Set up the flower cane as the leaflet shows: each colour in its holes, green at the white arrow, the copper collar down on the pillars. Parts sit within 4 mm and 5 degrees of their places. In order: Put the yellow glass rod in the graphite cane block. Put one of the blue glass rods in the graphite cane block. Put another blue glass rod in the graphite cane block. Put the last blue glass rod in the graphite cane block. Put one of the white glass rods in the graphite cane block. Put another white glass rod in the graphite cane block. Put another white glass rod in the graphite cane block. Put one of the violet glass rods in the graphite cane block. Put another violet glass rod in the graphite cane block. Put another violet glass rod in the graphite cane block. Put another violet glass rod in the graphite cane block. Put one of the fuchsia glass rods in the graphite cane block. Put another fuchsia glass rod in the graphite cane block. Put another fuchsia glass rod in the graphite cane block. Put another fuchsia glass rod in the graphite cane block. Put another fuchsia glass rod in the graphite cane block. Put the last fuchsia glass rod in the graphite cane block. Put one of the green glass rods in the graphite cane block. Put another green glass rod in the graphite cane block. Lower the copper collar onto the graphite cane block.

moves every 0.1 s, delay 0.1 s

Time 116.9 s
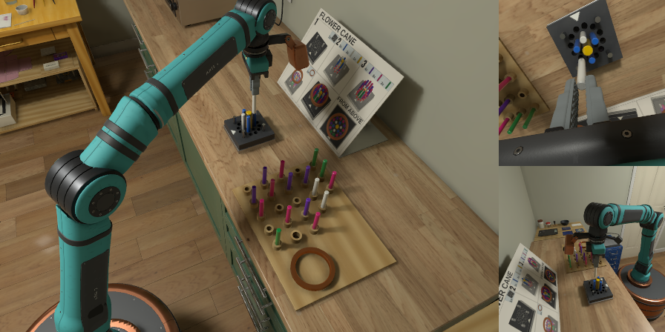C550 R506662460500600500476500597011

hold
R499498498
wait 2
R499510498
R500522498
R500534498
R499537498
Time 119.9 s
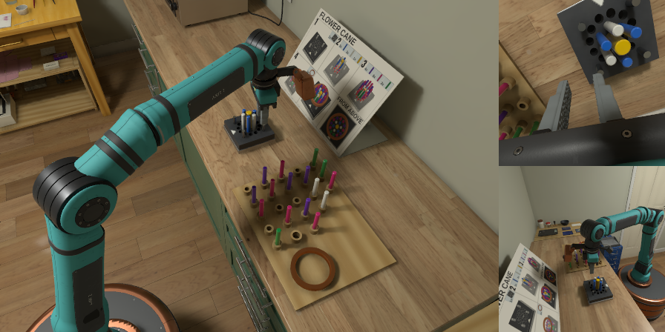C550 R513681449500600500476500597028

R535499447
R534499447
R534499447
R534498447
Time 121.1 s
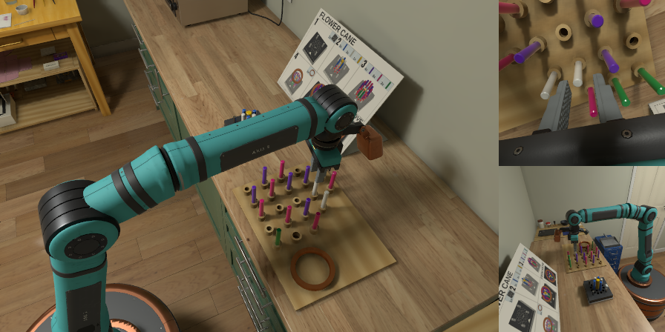C550 R547685399500600500476500597028

hold
hold
hold
R499499499500500500472
hold
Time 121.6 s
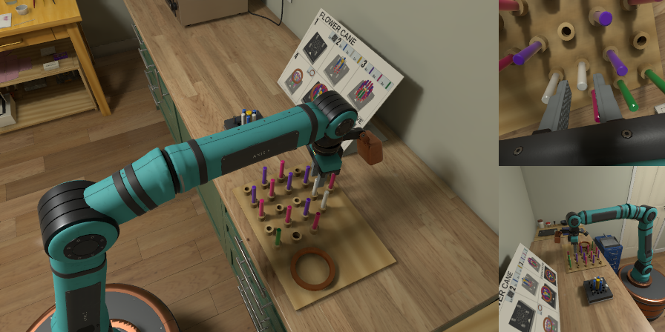C550 R548688398500600500476500597028

hold
hold
R500497499
R499491499
R499481499
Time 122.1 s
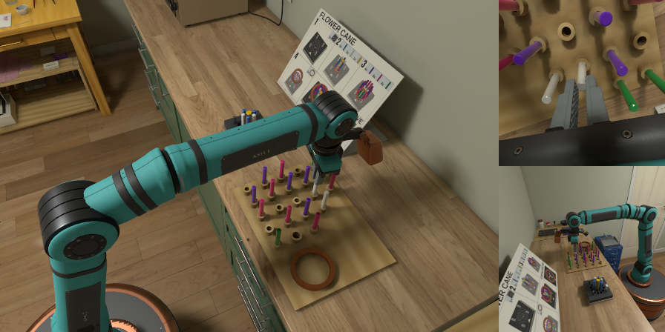C550 R548688398500600500476500597011

R499465499
R499451500
R494443507
R487443516
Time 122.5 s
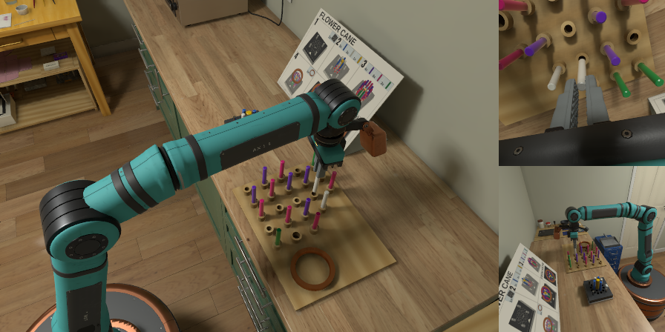C550 R548677398500600500476500597011

R477455532
R469471544
R464488553
R462497556
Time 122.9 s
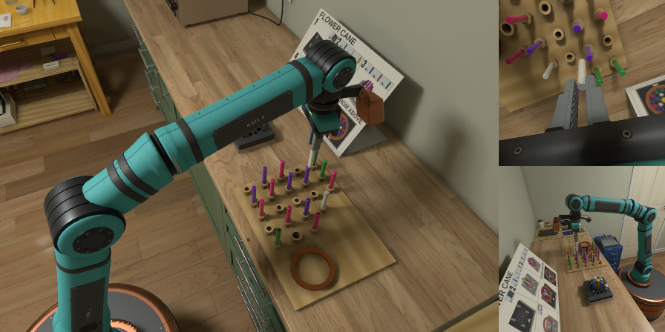C550 R541661408500600500476500597011

R462501556
R462501556
R462501556
R462501556
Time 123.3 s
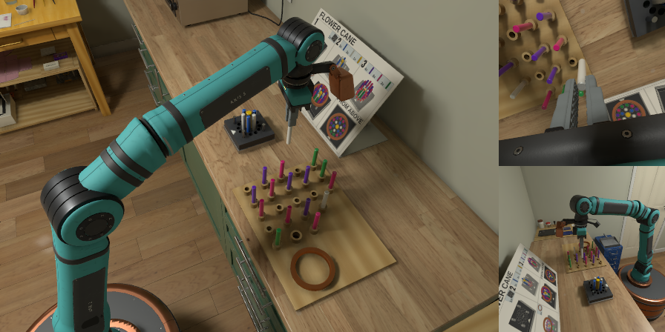C550 R528661428500600499476501597011

R462501556
R462501555
R462501554
R464501551
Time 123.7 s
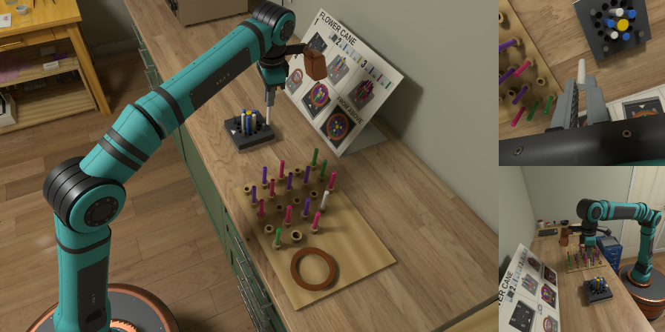C550 R514661449500600499476501597011

R471500542
R479500530
R488500515
R494499505
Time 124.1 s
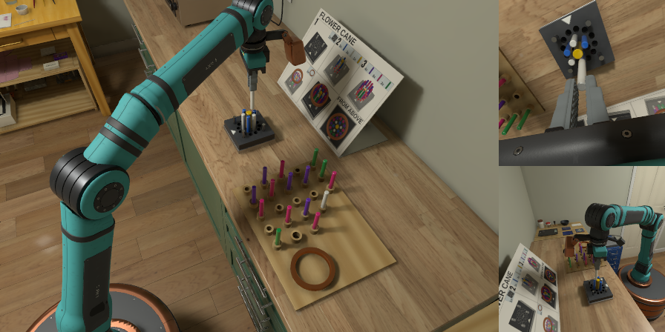C550 R504662464500600499476501597011

hold
hold
hold
R500509499
R500521499
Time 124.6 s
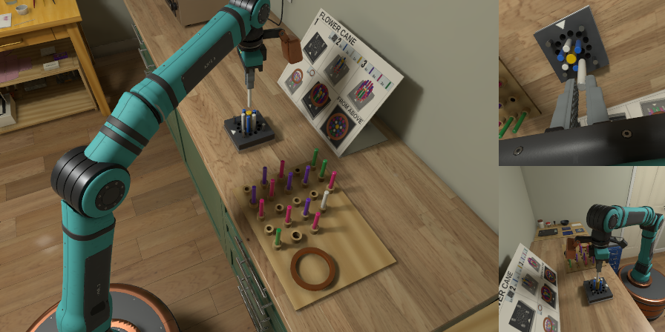C550 R502662467500600500476500597011

R500534498
R499538498
R499532498
R499524499
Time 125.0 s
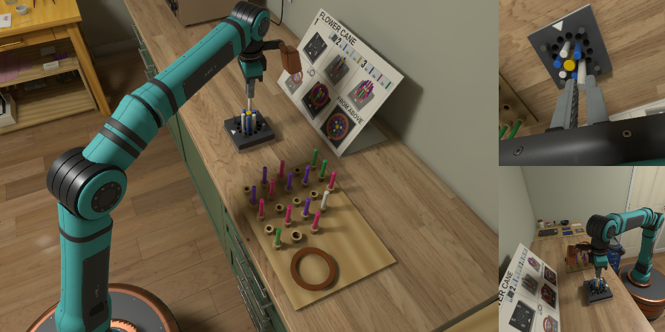C550 R503671467500600500475500597011

R500515499
R499512499
R499511499
R499511499
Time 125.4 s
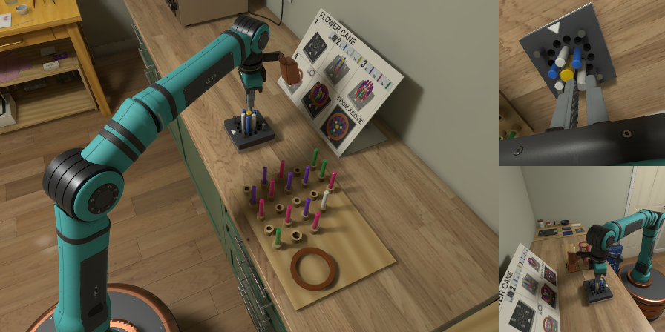C550 R503681467500600500476500597011

R499507499
hold
hold
hold
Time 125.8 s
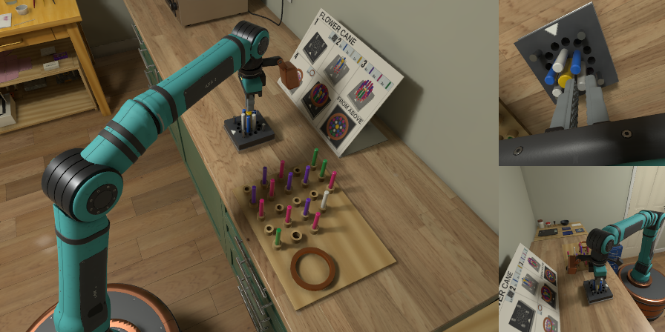C550 R502684467500600500476500597011

R500498499500500500517
hold
hold
hold
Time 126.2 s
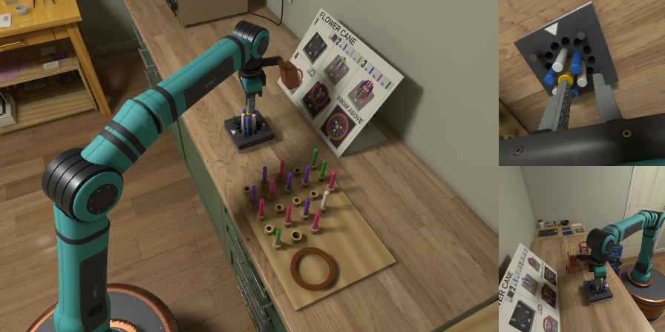C550 R503684467500600500476500597028

R499498498
R499495496
R500491493
R502489481
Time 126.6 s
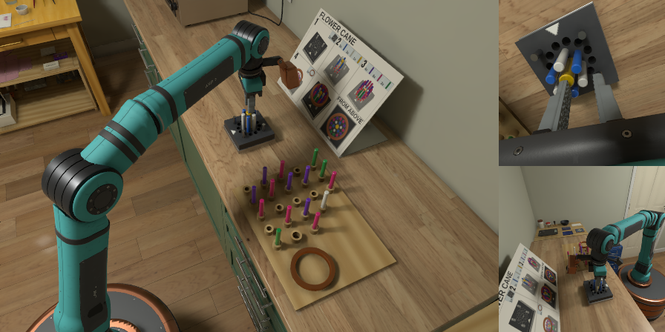C550 R503684467500600500476500597028

R505490467
R507493453
R509495445
R510497441
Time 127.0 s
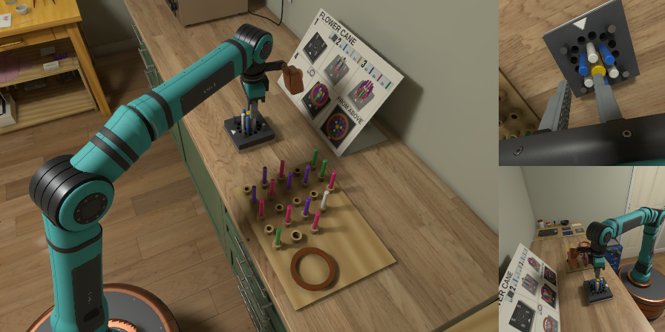C550 R504681457500600500476500597028

R510498440
R510499441
R509499441
R509500441
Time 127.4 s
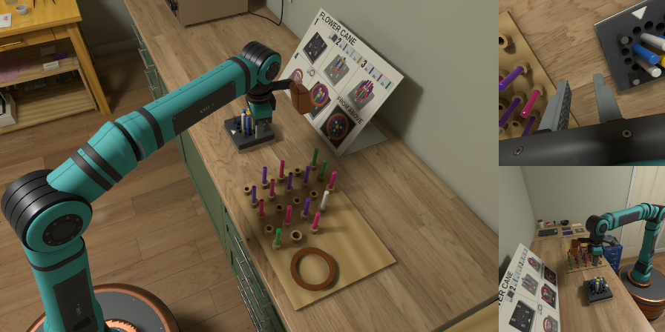C550 R509681434500600500476500597028

R509501442
R508505448
R507510457
R504515471
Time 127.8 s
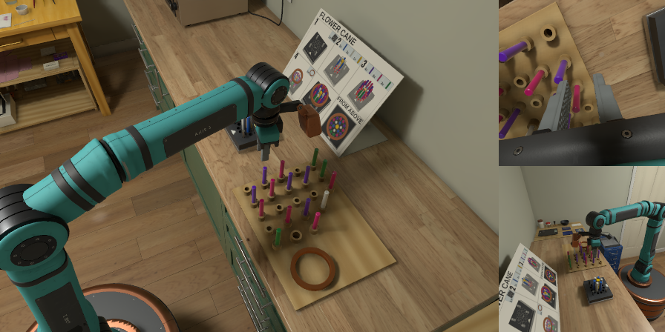C550 R512682414500600500476500597028

R502517483
R500512492
hold
hold
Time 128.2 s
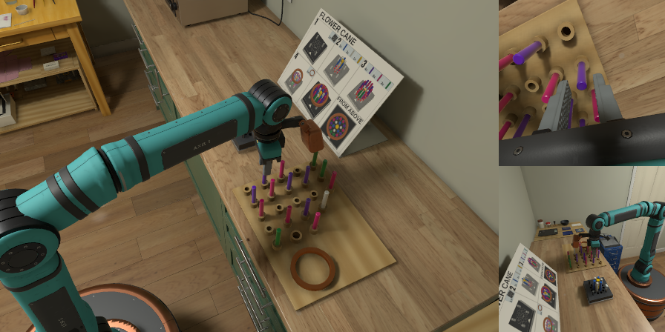C550 R513687408500600500475500597028

hold
R500498500500500500472
hold
hold
R499499499
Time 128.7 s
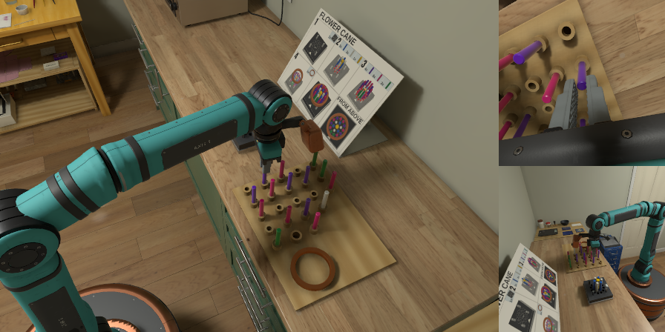C550 R513688408500600500476500597011

R499498498
R499492498
R499484498
R499470499
R499458500
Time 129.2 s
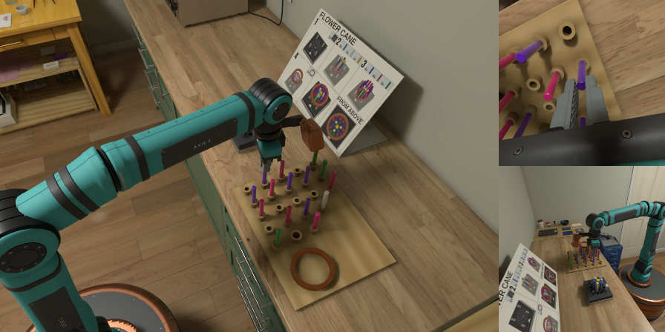C550 R513685408500600500476500597011

R498449503
R497446510
R494454524
R491465538
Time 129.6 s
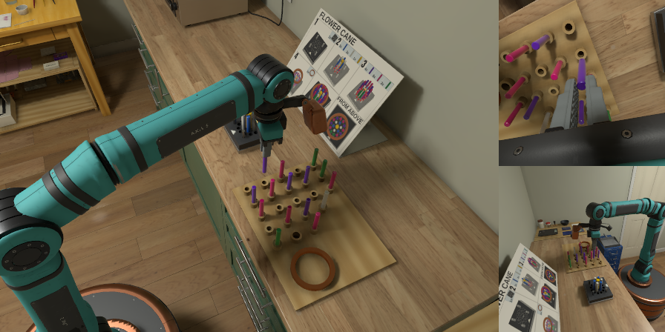C550 R513669409500600500476500597011

R489481549
R488492554
R487500556501500500500
R487502556
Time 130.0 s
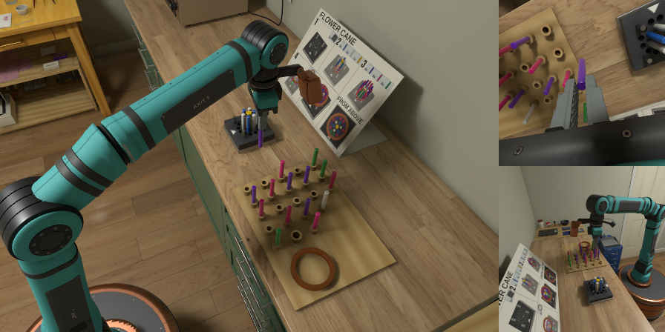C550 R510660425500600499476501597011

R487503555
R488502552
R490502542
R493501530
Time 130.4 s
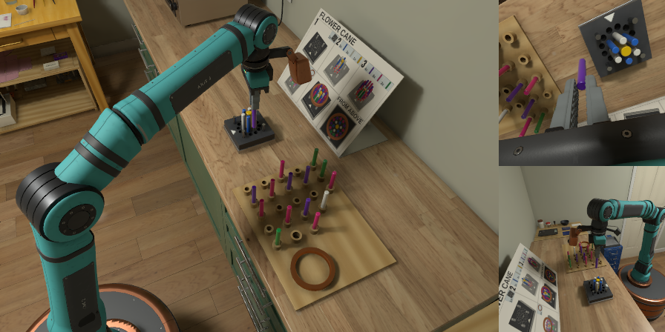C550 R505662446500600500475500597011

R496500515
hold
hold
hold
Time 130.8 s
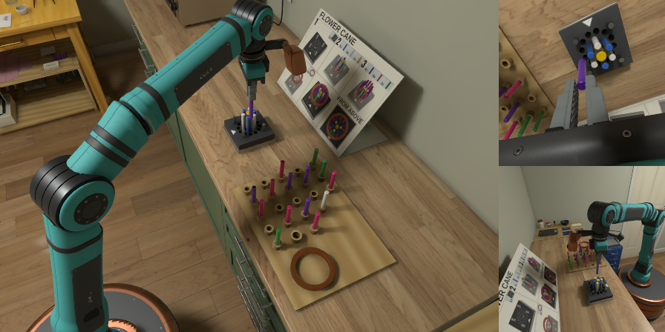C550 R504662454500600500476500597011

R499509499
R499521499
R499534498
R500538498
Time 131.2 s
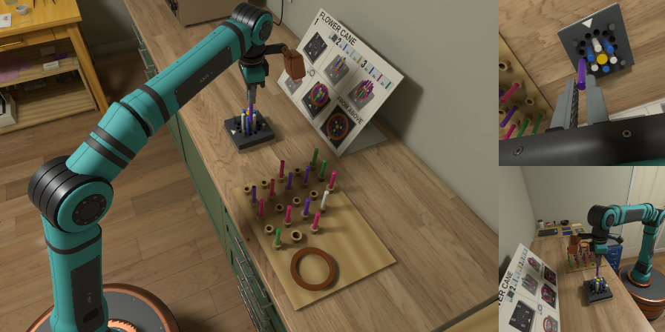C550 R504667454500600500476500597011

R500532498
R499523499
R499514499
R499511499
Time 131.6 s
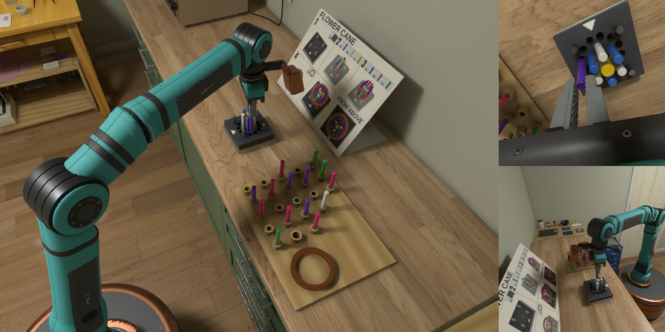C550 R504679454500600500476500597011

R499511498
R499512498
hold
R499503499
